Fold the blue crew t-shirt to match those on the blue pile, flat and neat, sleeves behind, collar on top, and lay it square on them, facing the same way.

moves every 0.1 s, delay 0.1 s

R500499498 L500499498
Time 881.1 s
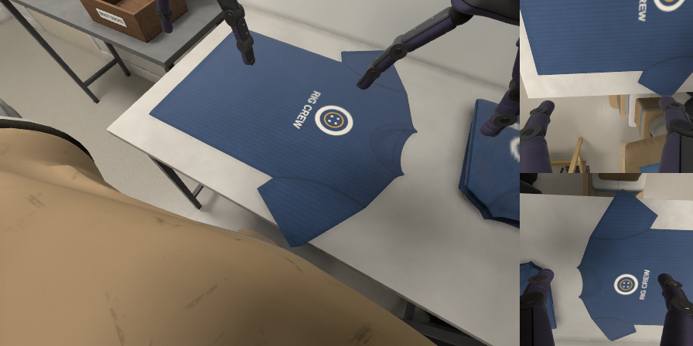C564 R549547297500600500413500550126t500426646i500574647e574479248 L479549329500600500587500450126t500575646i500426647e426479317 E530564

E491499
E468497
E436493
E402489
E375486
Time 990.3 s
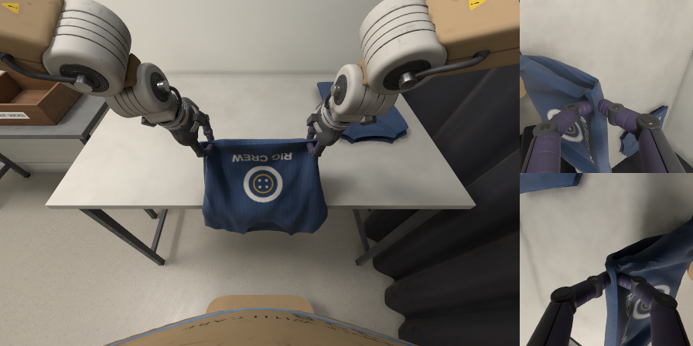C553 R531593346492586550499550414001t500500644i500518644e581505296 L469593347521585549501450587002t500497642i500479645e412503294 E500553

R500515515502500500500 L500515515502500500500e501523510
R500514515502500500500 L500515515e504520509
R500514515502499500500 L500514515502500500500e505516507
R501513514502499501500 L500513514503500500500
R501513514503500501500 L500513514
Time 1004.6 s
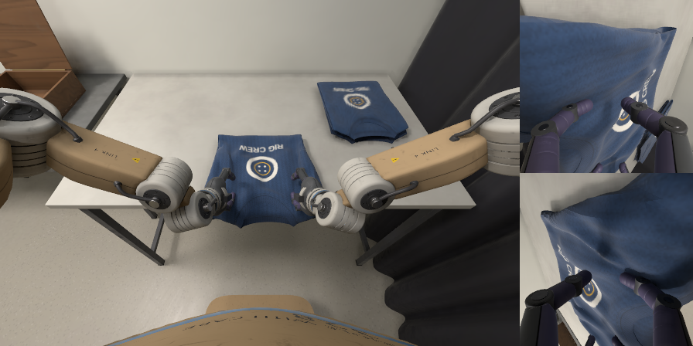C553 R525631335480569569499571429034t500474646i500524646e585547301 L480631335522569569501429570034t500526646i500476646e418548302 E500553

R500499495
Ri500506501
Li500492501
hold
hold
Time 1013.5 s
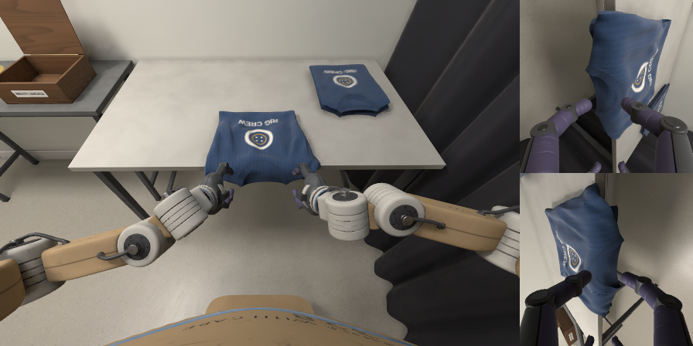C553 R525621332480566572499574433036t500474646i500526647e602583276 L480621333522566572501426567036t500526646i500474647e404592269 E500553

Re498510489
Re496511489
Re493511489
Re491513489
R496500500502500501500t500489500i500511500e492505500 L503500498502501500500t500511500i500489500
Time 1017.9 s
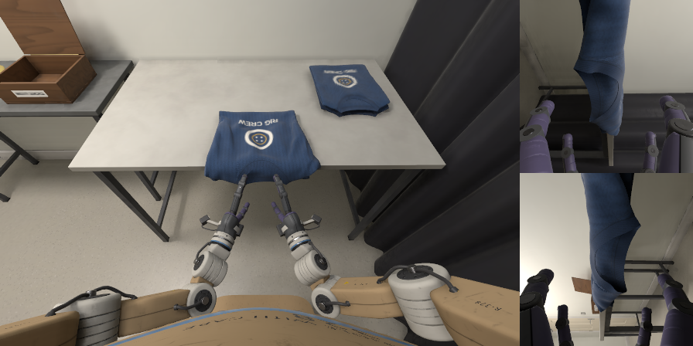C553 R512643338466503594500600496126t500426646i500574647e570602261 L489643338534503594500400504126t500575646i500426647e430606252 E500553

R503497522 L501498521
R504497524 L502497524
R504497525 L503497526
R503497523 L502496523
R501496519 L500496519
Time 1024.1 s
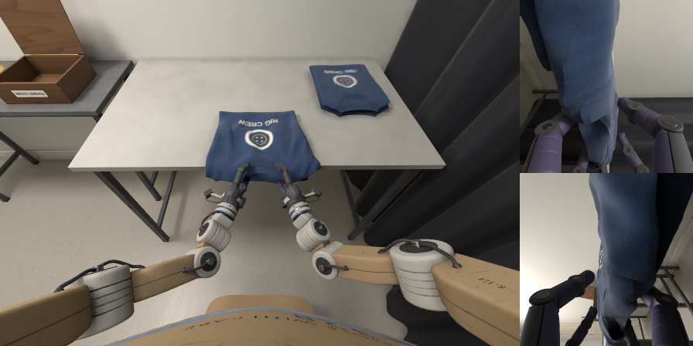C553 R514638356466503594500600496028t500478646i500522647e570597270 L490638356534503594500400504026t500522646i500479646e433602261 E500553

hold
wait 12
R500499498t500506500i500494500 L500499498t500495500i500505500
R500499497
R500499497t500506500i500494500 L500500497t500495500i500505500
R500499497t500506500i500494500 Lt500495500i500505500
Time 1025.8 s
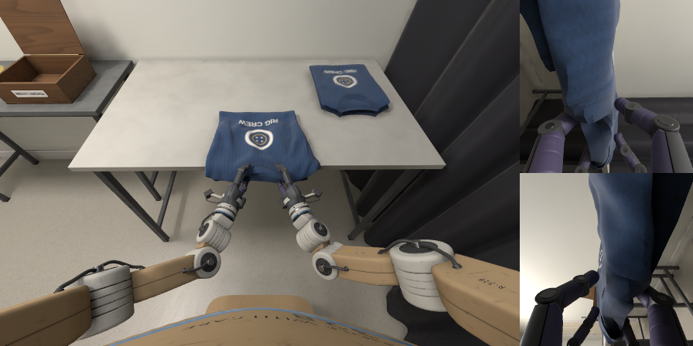C553 R514638356466503594500600496016t500484646i500517647e570598270 L490638356534503594500400504018t500517646i500483646e433602261 E500553

R500499498t500505500i500494500 L500499498t500495500i500505500
Rt500506500i500494500 Lt500495500i500505500
Rt500506500i500494500 Lt500495500i500505500
Rt500506500i500494500 Lt500495500i500505500
Rt500507499i500493499 Lt500495500i500506500
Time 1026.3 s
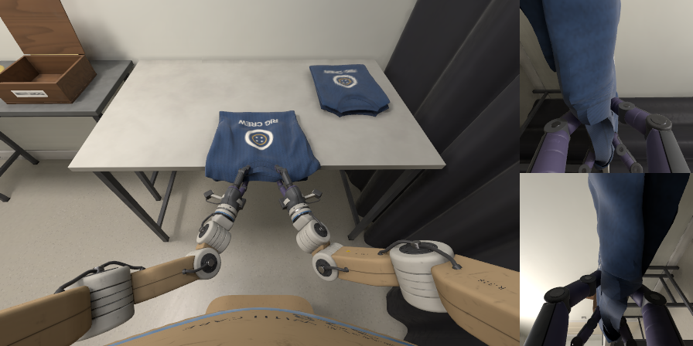C553 R514638355466503594500600496003t500491647i500511648e570598269 L490638355534503594500400504006t500511646i500488647e433602260 E500553

Rt500508499 Lt500494499i500507499
Rt500515493i500479490 Lt500493499i500508499
Rt500526484i500462476 Lt500492497i500512495
Rt500534476i500451463 Lt500480489i500530483
Ri500452463 Lt500469480i500544469
Lt500466477i500547464
Ri500453464 Li500546465
Lt500467478
R500495500 L499494500
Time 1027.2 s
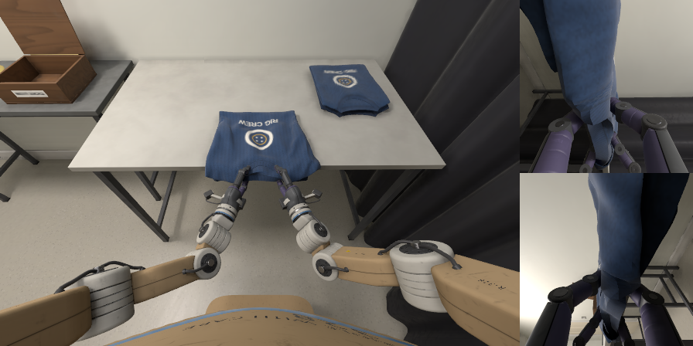C553 R514638355466503594500600496000t500493648i500510648e570598269 L490638355534503594500400504001t500508647i500491648e433602260 E500553

R500489501 L499489501
R500484502499500500500 L500484503499501500500
R500480503 L500481503
R500478504498499500500 L499479504499500500500
R500478504e515487515 L500478504498500500500
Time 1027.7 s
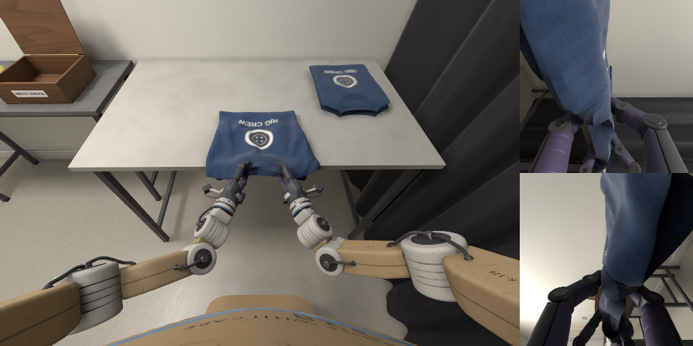C553 R514632357466505594500600495000t500493648i500510648e575595273 L490632357534505594500400505001t500508647i500491648e428602262 E500553

R500478504499500500500 L500478504
R500479504499500500500 L499478504499500500500
R500481503499500500500 L500480504499500500500
R500483502499500500500 L500484502
R500488501 L500489501
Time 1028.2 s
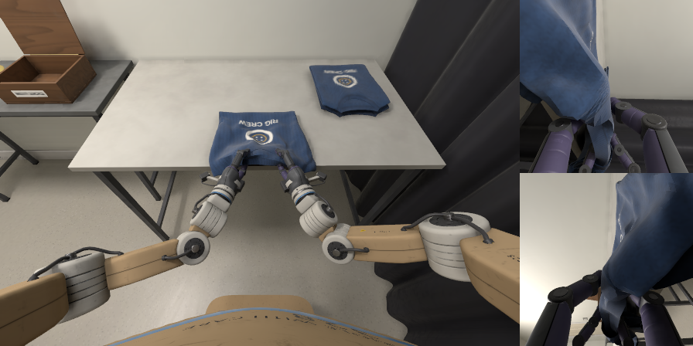C553 R514622359466507594500600492000t500493648i500510648e582589279 L490622359534507594500400508001t500508647i500491648e422600265 E500553

L500494500500500500500
hold
hold
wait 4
L500498499e498495508
Le496489517
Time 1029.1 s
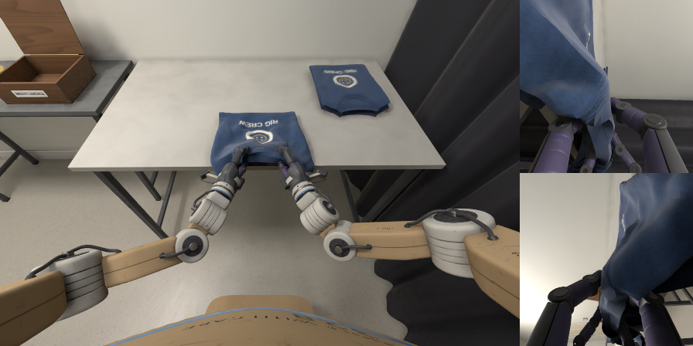C553 R514620359466508594500600492000t500493648i500510648e584588280 L490620360534508594500400508001t500508647i500491648e421599266 E500553

Le496485522
Le498484523
Le500483523
Le502482522
Le504481522
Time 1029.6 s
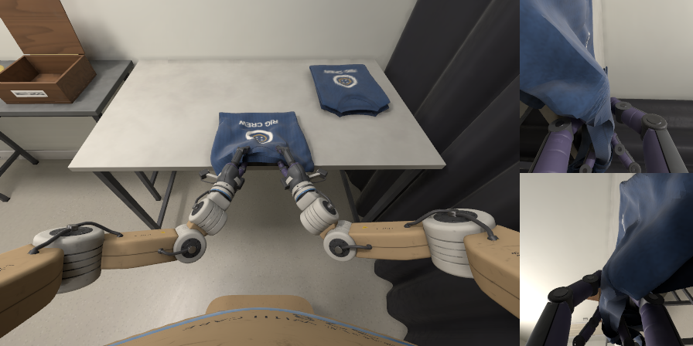C553 R514620359466508594500600492000t500493648i500510648e584588280 L490620360534508594500400508001t500508647i500491648e419592276 E500553

Le505481521
Le507481520
R500496500499500500500 L500496500499500500500e506481518
R500490503498500500500 L500490502498500500500e500482515
R500484505497500500500 L500485505496500500500
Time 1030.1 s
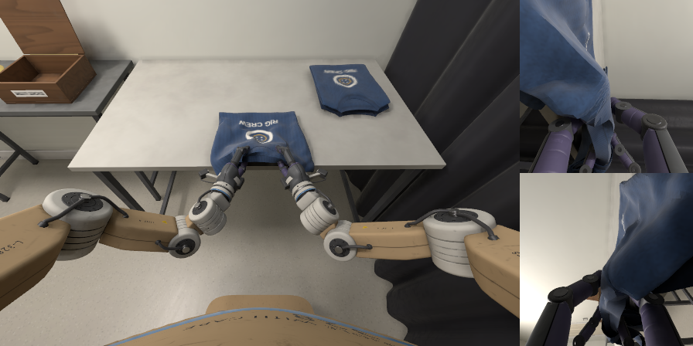C553 R514619359466508594500600491000t500493648i500510648e584588280 L490619360534508594500400509001t500508647i500491648e422582287 E500553

R500481506496500500500 L500482506495500501500
R500479506495500500500 L500479506495500500500
R500478507495500500500 L500477507495500500500
R500476508495500500500 L500476508495500500500
R500475509494499500500 L500475509495500500500
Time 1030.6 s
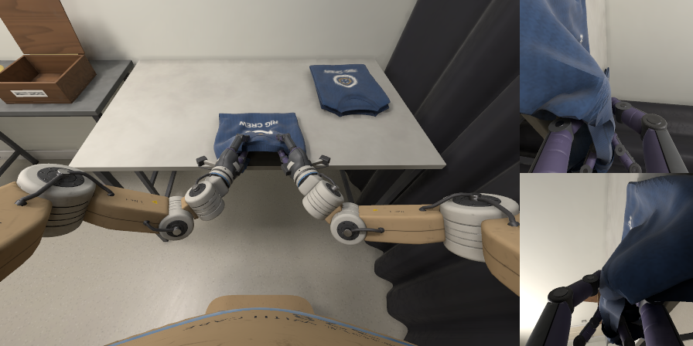C553 R514612363466515593500599485000t500493648i500510648e589581284 L490612363534515593500401516001t500508647i500491648e417573292 E500553

R500474509494499500500 L500475509494500500500
R500473509494500500500 L500473509493501500500
R500472509493500500500 L500471509493501500500
R500471509493500500500 L499471509493500500500
R500469509493500500500 L499470509493500500500
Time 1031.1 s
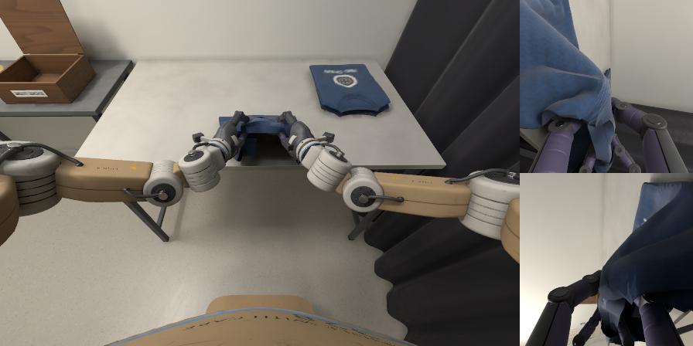C553 R514598369466526590500596473000t500493648i500510648e594572289 L490598369534526590500404527000t500508647i500491648e410563295 E500553

R500468507493500500500e503483508 L500467507494501500500
R500467503494499500500 L500467504494501501500
R500465502495499500500 L500466501494500501500
R500465501495500500500 L500465500495500500500
R500465500494500499500 L500465500495501500500
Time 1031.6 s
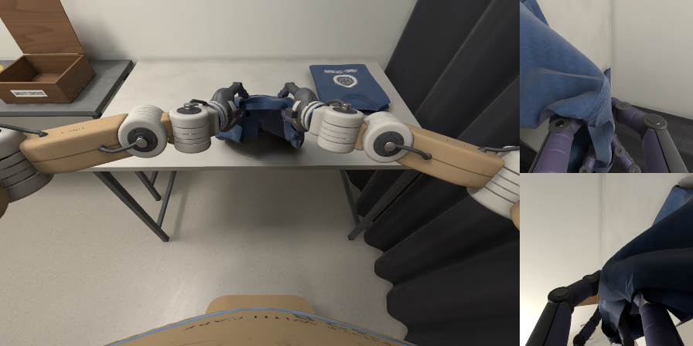C553 R514581372465535587499593463000t500493648i500510648e596564292 L490581372534535587500407538000t500508647i500491648e407558296 E500553

R500466500494500499500 L500466501495500501500
R500467500495500499500 L499466501495500501500
R500467500495500499500 L500466500495500501500
R500467500495500499500 L500467500495500501500
R499467500495500499500 L500468500495500501500
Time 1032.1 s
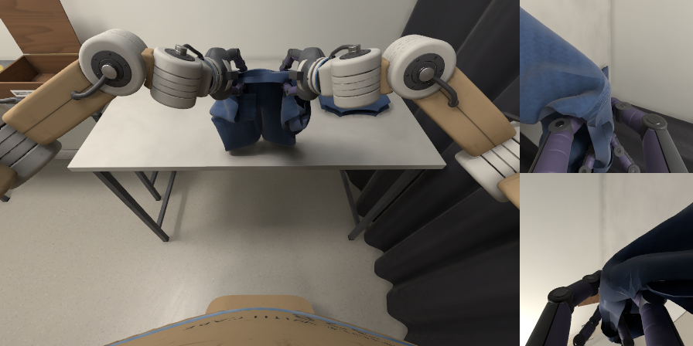C553 R514566373465541584499590456000t500493647i500510648e588557298 L490566373535541584499410544000t500508647i500491648e413551300 E500553

R499469500495500499500 L500469500495500500500
R500470500495500499500e489466508 L500470500495500500500
R500472500496500500500e494463505 L500471500496500501500e511471503
R500473499496500500500e496463503 L500472499496499501500e509467503
R501474499496500500500e496465501 L500475499496499500500e506467501
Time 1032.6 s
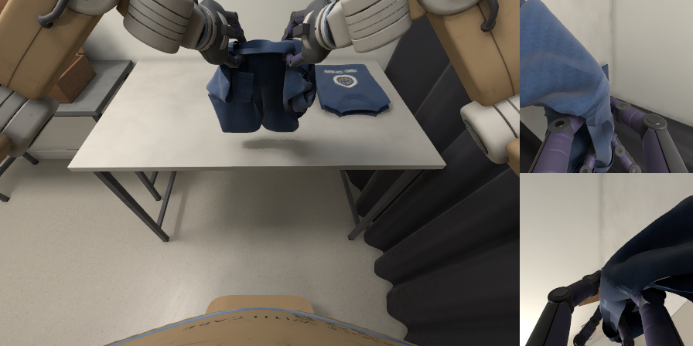C553 R514549374465549580500585448000t500493647i500510648e582541302 L490549374535549580500415552000t500508647i500490648e420538303 E500553

R500476499496500500500e496467499 L500476499497500500500e503468499
R500478499497500499500e497470498 L500478499497500500500e504472497
R500481499498500500500e497476498 L499481499e503476497
R500489498e498488499 L499489498
R500496498499500500500
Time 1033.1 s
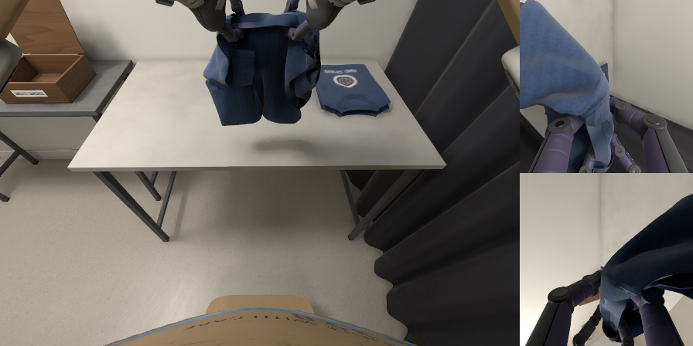C553 R514538374465553577500582443000t500493647i500510648e581524302 L490538374534553577500418557000t500507647i500490648e422522302 E500553

L500499498499500500500
L500499499
hold
R500498498
hold
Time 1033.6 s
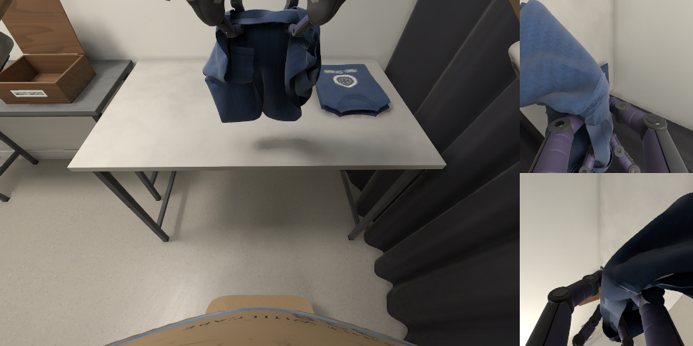C553 R514537374465554577500582442000t500493647i500510648e580523302 L490537375534554577500418558000t500507647i500490648e422521302 E500553

hold
hold
L499498497
R500498497
hold
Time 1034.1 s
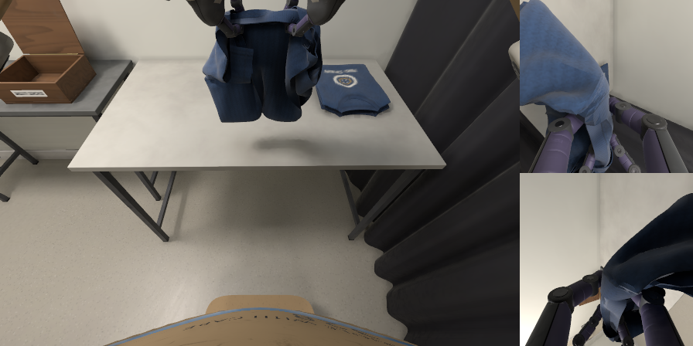C553 R514537374465554577500582442000t500493647i500510648e580523302 L490537374534554577500418558000t500507647i500490648e422521302 E500553

R500498498
hold
hold
hold
L500499498
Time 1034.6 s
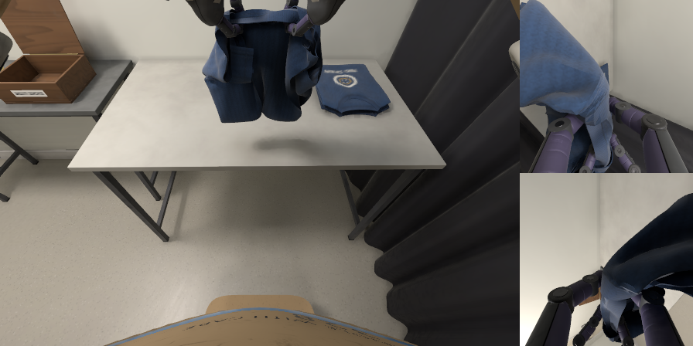C553 R514537374465554577500582442000t500493647i500510648e580523302 L490537374534554577500418558000t500507647i500490648e422521302 E500553

hold
hold
hold
hold
hold
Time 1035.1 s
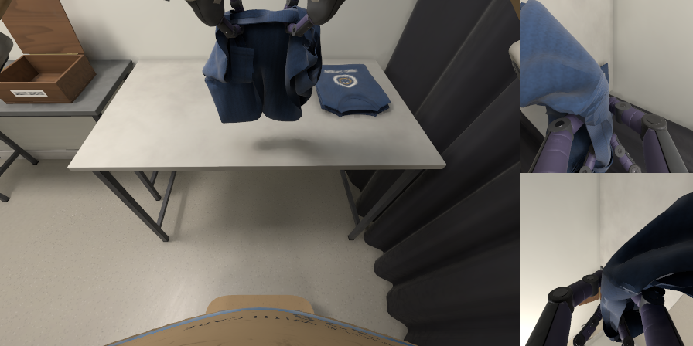C553 R514537374465554577500582443000t500493647i500510648e580523302 L490537374534554577500418558000t500507647i500490648e422521302 E500553

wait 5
B503502500
B507505500
B511507500
B515510500
B519513500
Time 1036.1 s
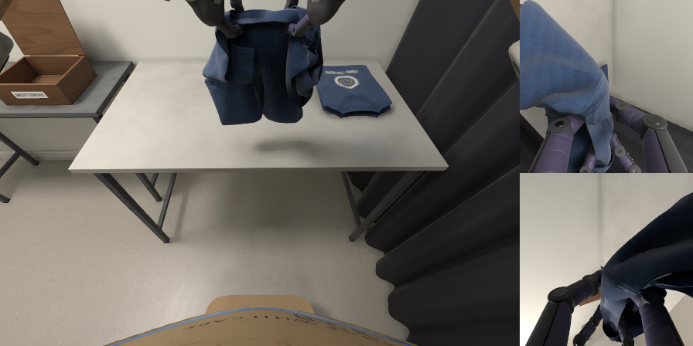C553 R514537375465554577500582443000t500493647i500510648e580523302 L490537375534554577500418558000t500507647i500490648e422521302 E500553

B523515500
B526517501
B529520501
B533522500
B535524500
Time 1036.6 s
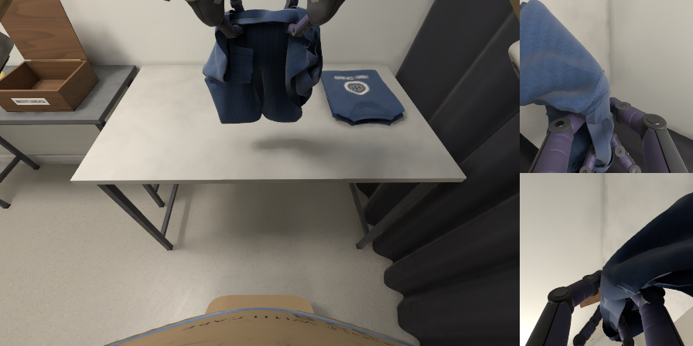C553 R514537374465554577500582443000t500493647i500510648e580523302 L490537375534554577500418558000t500507647i500490648e421521302 E500553

B538526500
B540526500
B541527501
B542529501
B544530500
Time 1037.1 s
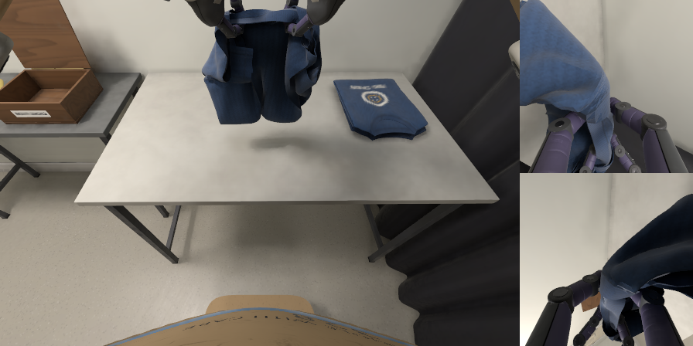C553 R514537374465554577500582442000t500493647i500510648e580523302 L490537374534554577500418558000t500507647i500490648e422521302 E500553

B544529500
B543529501
B542529501
B543529500
B542528500
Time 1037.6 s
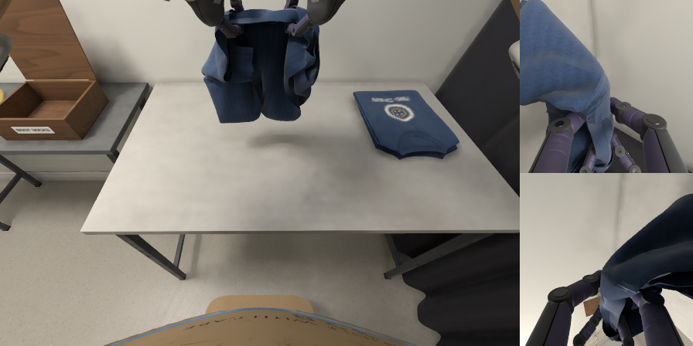C553 R514537374465554577500582442000t500493647i500510648e579523304 L490537374534554577500418558000t500507647i500490648e420521304 E500553

B540526500
B537525500
B534523501
B532521501
B530520500
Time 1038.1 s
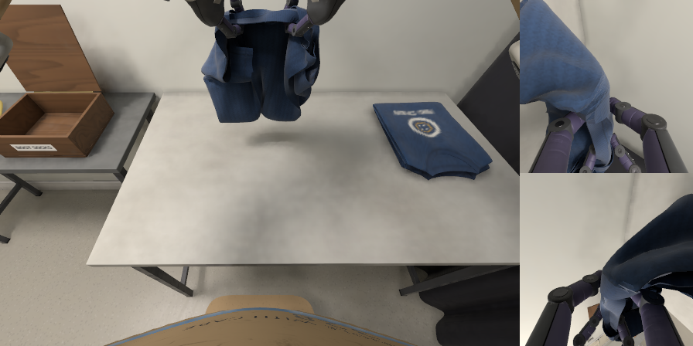C553 R514537374465554577500582442000t500493647i500510648e581523301 L490537374534554577500418558000t500507647i500490648e422521301 E500553

B526518500
B523516500
B519513500
B514509500
B511507500
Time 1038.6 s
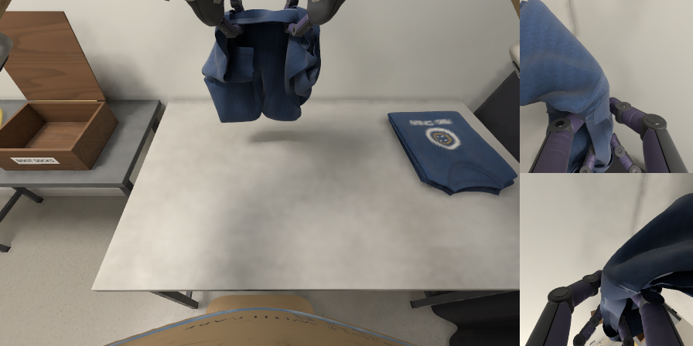C553 R514537374466554577500582442000t500493647i500510648e581523301 L490537374534554577500418558000t500507647i500490648e422521301 E500553

B507504500
hold
hold
hold
hold
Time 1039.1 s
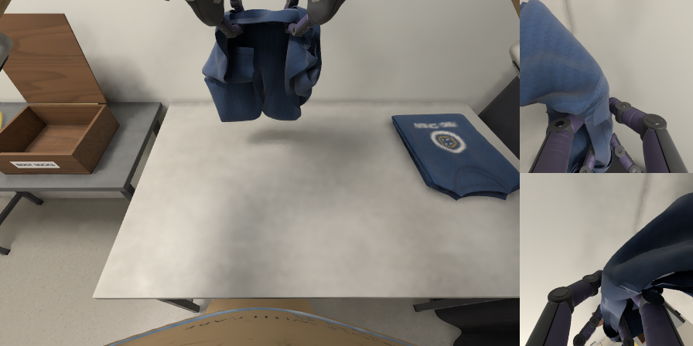C553 R514537374466554577500582442000t500493647i500510648e581523301 L490537374534554577500418558000t500507647i500490648e422521301 E500553

hold
hold
hold
hold
hold
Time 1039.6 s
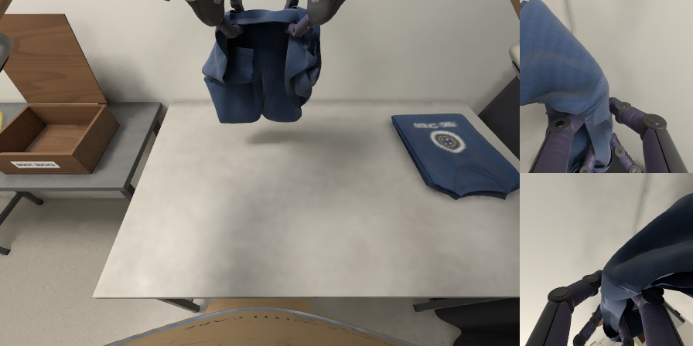C553 R514537374465554577500582442000t500493647i500510648e580523302 L490537374534554577500418558000t500507647i500490648e422521302 E500553

hold
hold
hold
R498503502e500500500 L498502502
R496507507e499500500 L496507506
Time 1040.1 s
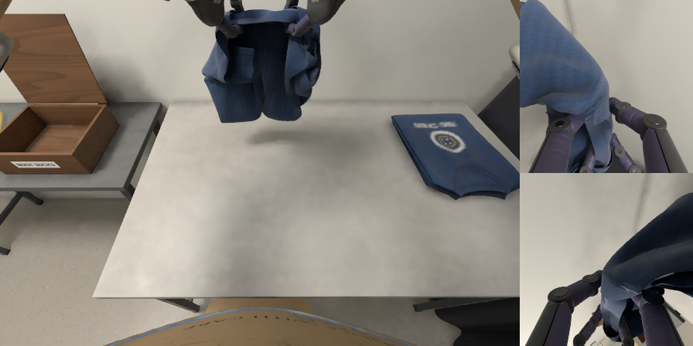C553 R514537374465554577500582442000t500493647i500510648e580523302 L490537374534554577500418558000t500507647i500490648e422521302 E500553

R495508509e498501500 L494509509
R495509509 L494509510
R494509509 L494509510
R494510510 L493510510
R494511511 L493511511501501500500
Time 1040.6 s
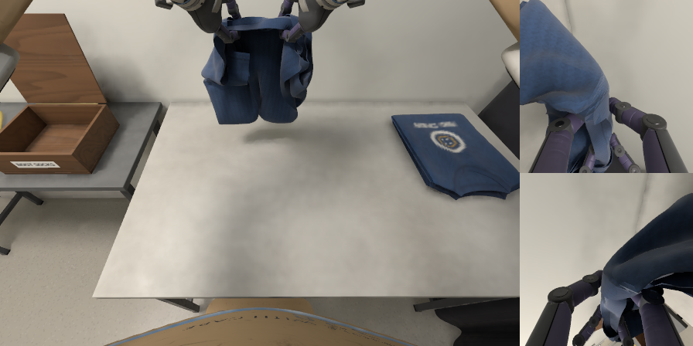C553 R512541379466554577500582442000t500493647i500510648e579524302 L488541379534554577500418558000t500507647i500490648e420524302 E500553

R494512511501501500500 L493511511
R494512512 L493512512
R493512512 L493512512
R494516513500500500500 L493516513
R494519514 L493519514
